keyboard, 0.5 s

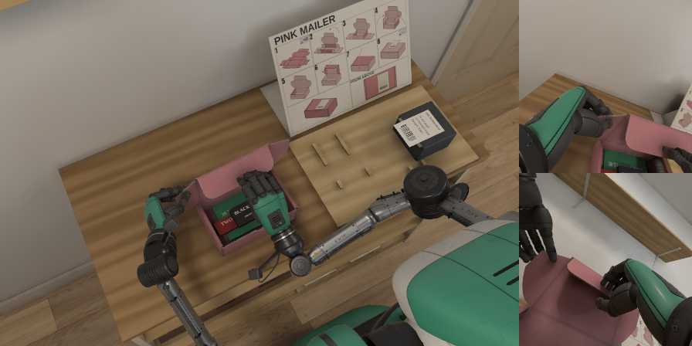R -24 1044 485, -51 31 81, -16 -95 26, 23, tips 15 27 125, 21 66 125, 4 65 125, -12 67 122, -27 69 110. L -165 1033 459, 53 51 68, 79 1 -62, 0, tips 15 -40 124, 22 -52 126, 5 -54 125, -12 -58 121, -27 -49 110. Base. Camera 2004, 1 90 44, 100 -1 0

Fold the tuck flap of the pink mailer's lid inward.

R> d20 r38 s37 k5 l3 z7 thumb 0 -3 0 index 0 2 0 middle 0 6 1 ring 0 3 0 little 0 3 0 L> thumb 1 -1 0
